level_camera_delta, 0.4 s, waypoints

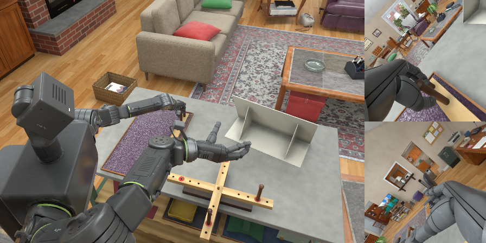R 132 563 554, 67 1 74, 74 15 -66, 81, tips 13 -10 103, 18 89 104, 3 90 105, -11 90 102, -24 88 86. L -17 1076 1224, 8 99 11, -56 14 -82, 23, tips 13 -22 104, 17 -57 105, 3 -59 105, -11 -58 103, -23 -59 91. Base. Camera 1165, -1 68 73, 100 1 0

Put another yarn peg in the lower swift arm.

R500500500500500500500 L500509499500500500498t500499500i500501500m500503500r500502500l500501500 B500500500
